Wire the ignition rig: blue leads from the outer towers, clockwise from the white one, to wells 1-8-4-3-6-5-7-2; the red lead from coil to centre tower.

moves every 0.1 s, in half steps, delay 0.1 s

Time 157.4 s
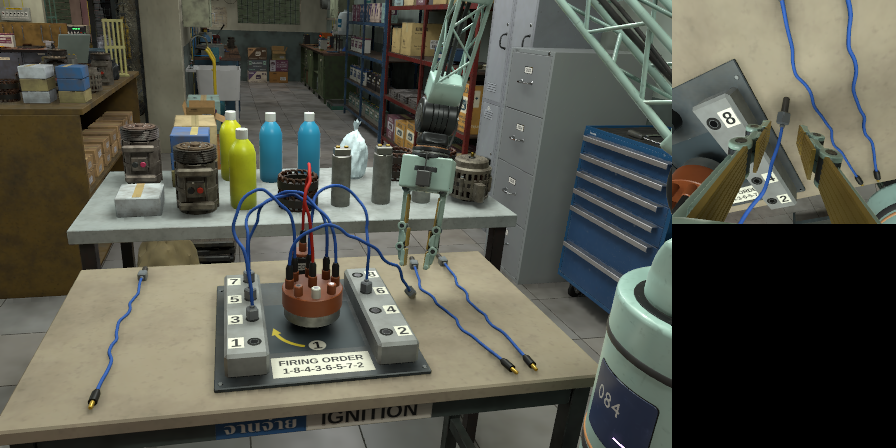C521 R552630553489595470594500466044e581442535

R505516493500512516500
R509520493499518524500
R511518491499520528500
R512516493501520527500
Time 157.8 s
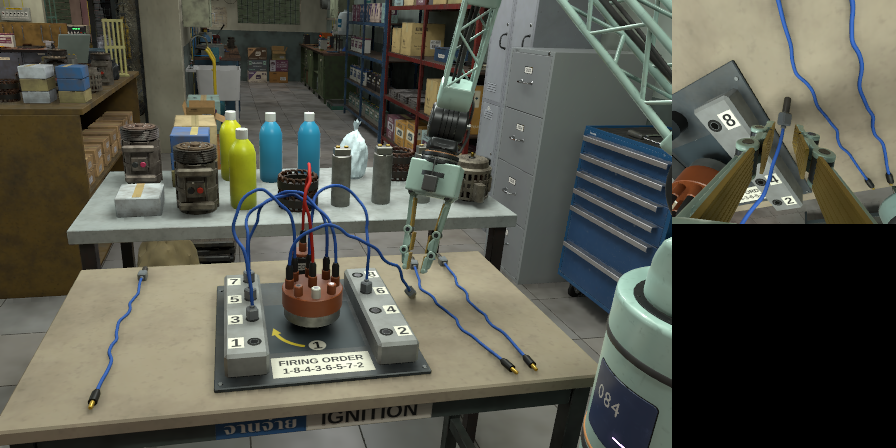C521 R552633552479593471591508460031e586443538

R512516493503520526500
R508516491503520526500
R508518491505520526500
R507518492505522526500
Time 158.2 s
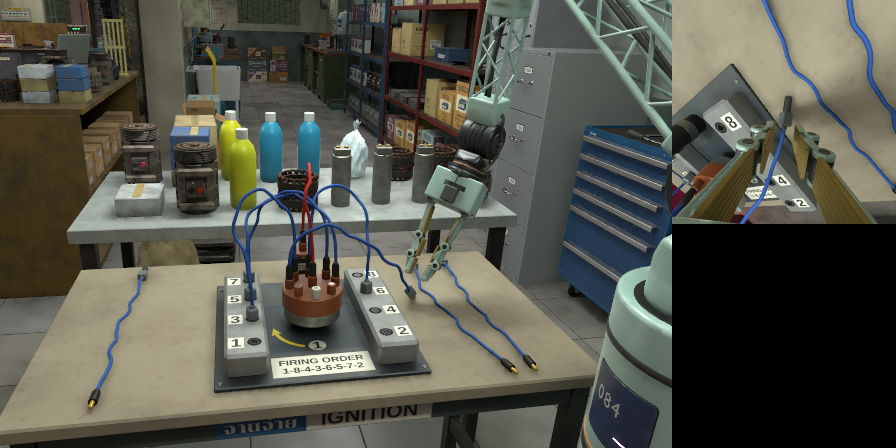C521 R554637550459588477582524448031e597447545

R505516491507522525500
R504518492507524525500
R495524491509522524500
R488534494508518519500
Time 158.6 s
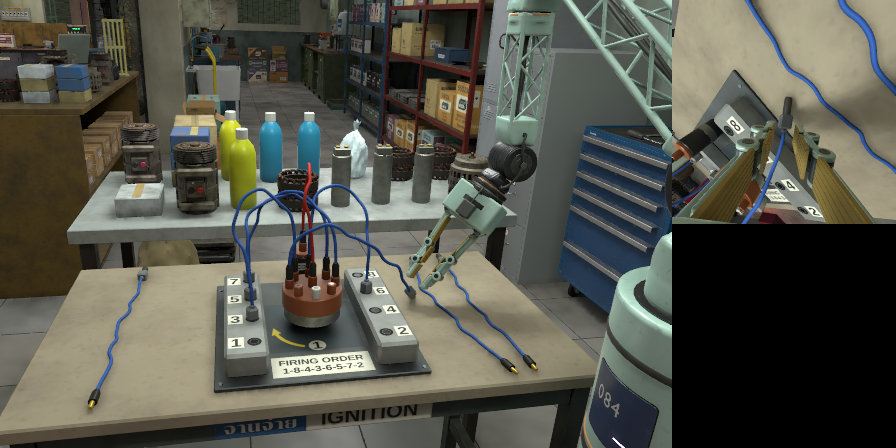C521 R556640548441580489567540437031e606454553

R478538494504510512500
R475534497
R480522498
R490510500
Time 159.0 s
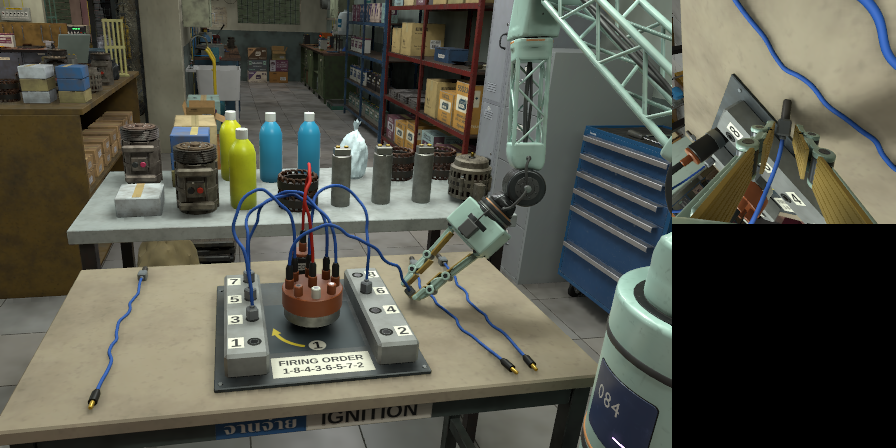C521 R552647547434575497557548434031e606467560

hold
hold
R500500500500502500469
hold
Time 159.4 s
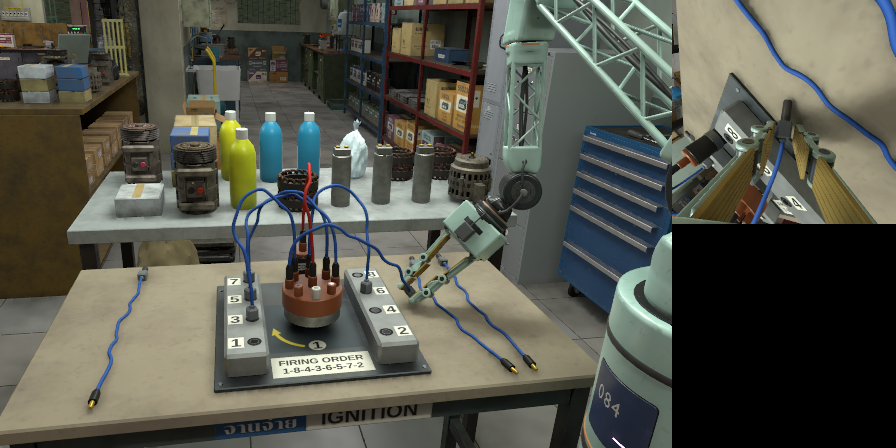C521 R551649547434575497557548434031e605468561

hold
hold
hold
hold
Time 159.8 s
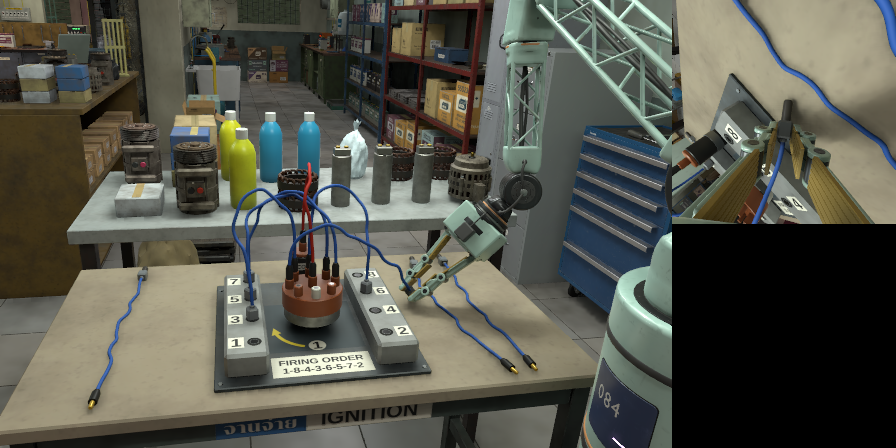C521 R551649547434575497557548433021e604468561

hold
hold
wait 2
R510474500
R516450498497498502500
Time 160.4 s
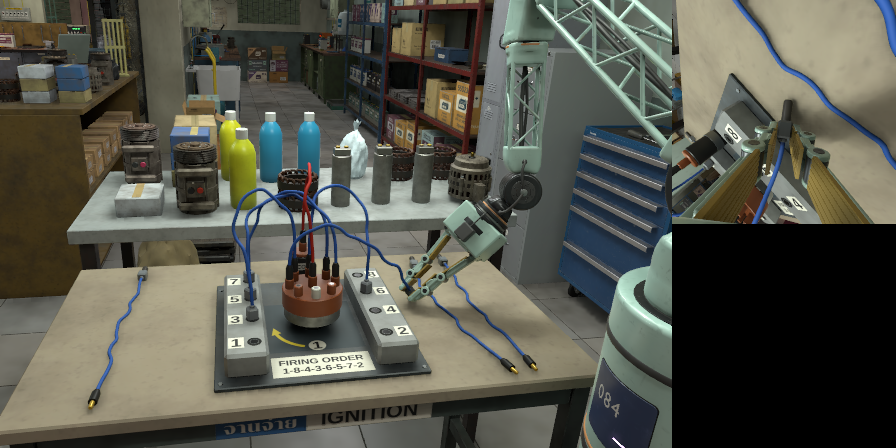C521 R551648547434575497557548433020e605468561

R515438483487496505500
R501448469473494508500
R485468458465490510500
R473484453462488510500
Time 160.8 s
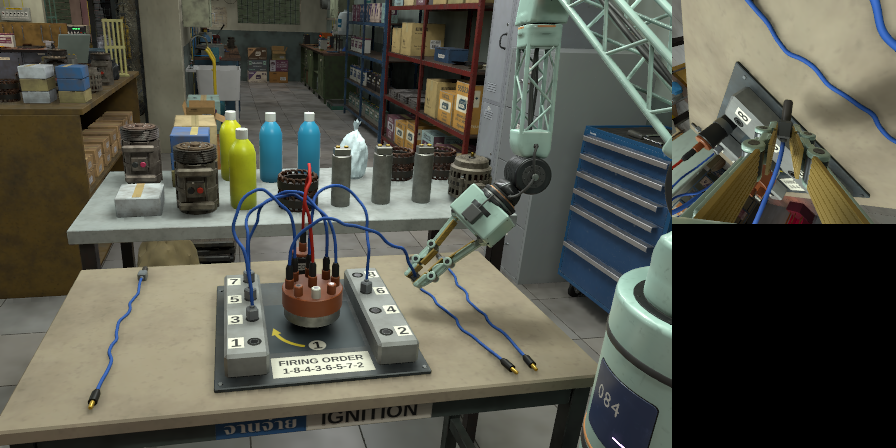C521 R553637543431572488557542429020e610459556

R465486456460488511500
R467472457460488511500
R469460463463488511500
R467458467463486511500
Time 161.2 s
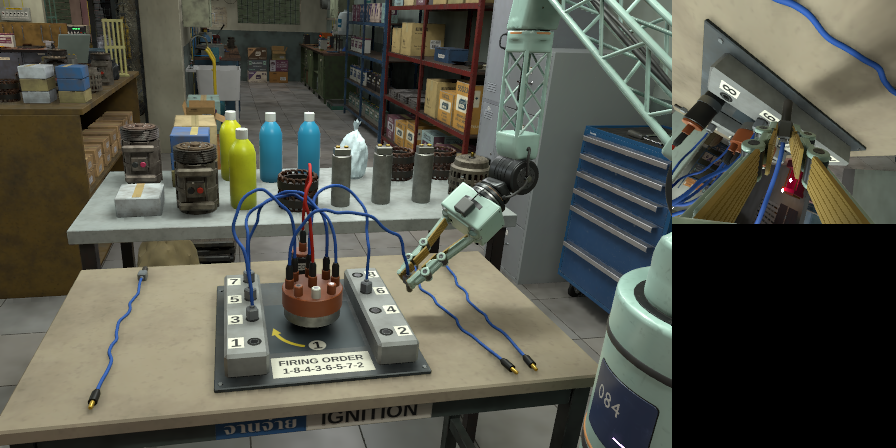C521 R546632534430561464561525425020e607462558

R467458467461484512500
R467462467461484512500
R463472463461484512500
R458484459463484511500
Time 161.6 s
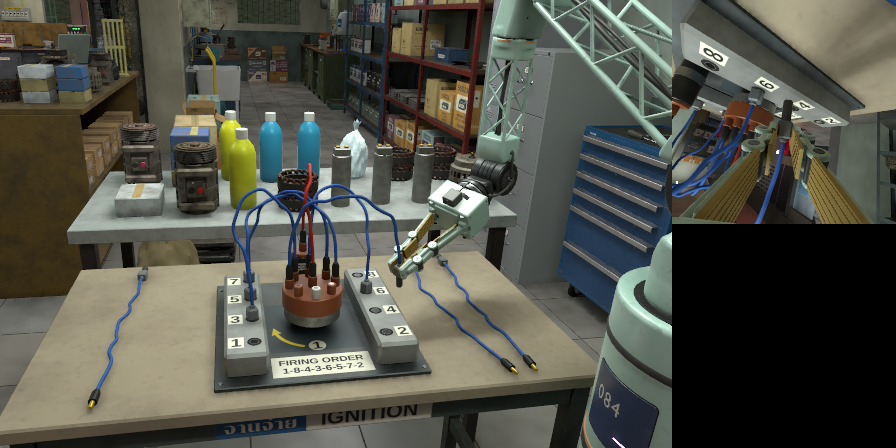C521 R539623527432545443568510427020e602467559

R453506453467486510500
R451522450475490510500
R456532453485496507500
R468530466
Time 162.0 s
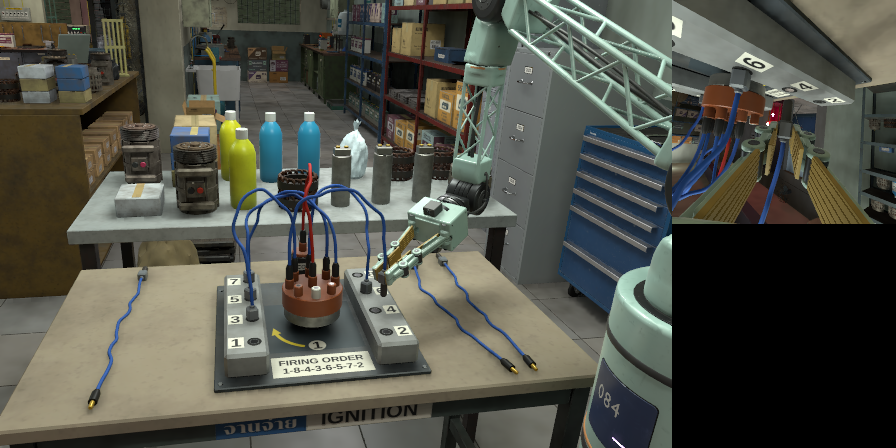C521 R530625518436529428575499433020e590482563

R485518481
hold
hold
hold
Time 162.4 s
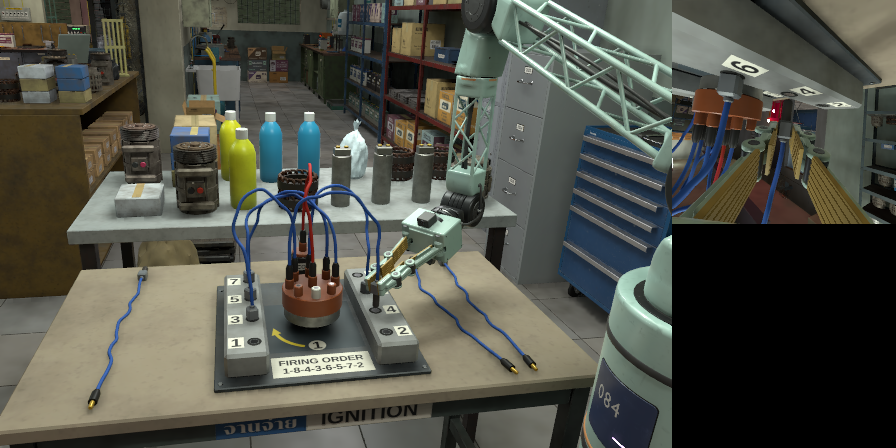C521 R527628514435527429574499433020e585488564

R498506501501498502500
R498512501500498503500
R500518500500500503500
R502520499
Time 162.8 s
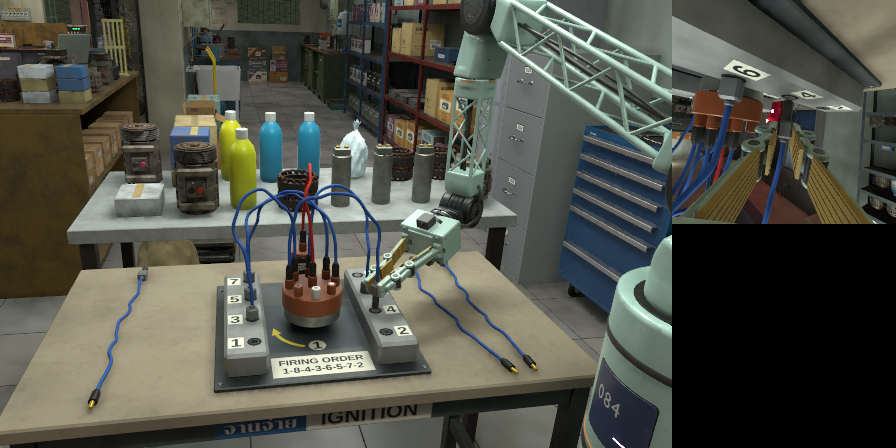C521 R527630515436527428575500434020e585489565

R500522500
R500522500
R498522501
R498522501
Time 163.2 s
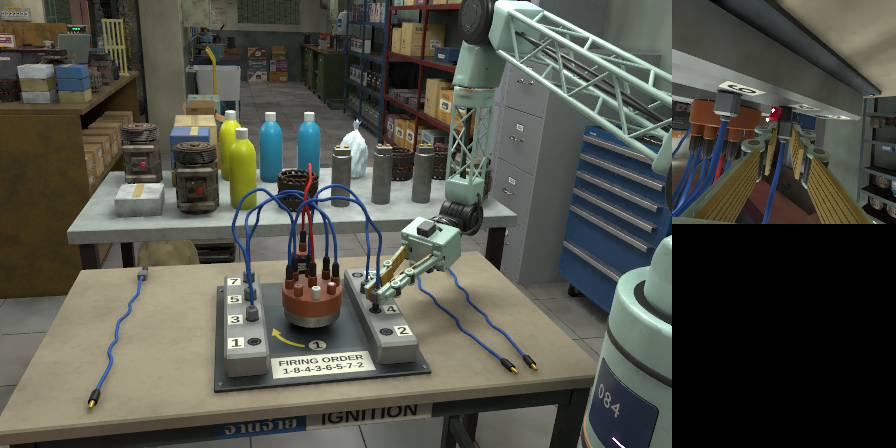C521 R527634514435526428574500433020e585494566

R497526500503502498500
R496528498505502496500
R496532498506500495500
R496534498
